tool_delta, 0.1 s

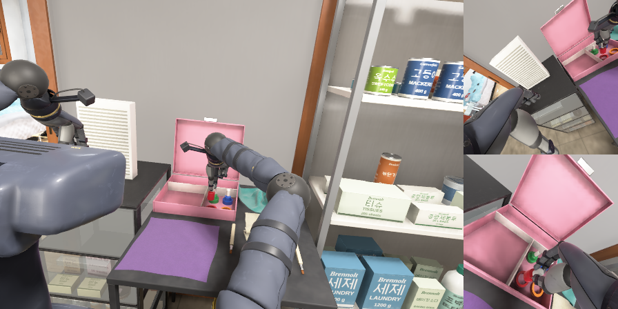R -34 430 861, 0 100 -1, 7 1 100, 6, tips 16 35 124, 23 56 125, 5 57 126, -10 42 56, -22 42 51. L -380 259 611, 0 100 0, 7 0 -100, 96, tips 15 12 123, 21 -106 124, 4 -106 125, -13 -107 122, -28 -104 102. Base. Camera 545, 3 33 94, 100 -9 0

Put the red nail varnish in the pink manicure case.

R499501525499500500494t500511496i499495498m500493497r500500500l500500500 L501501499500500500500
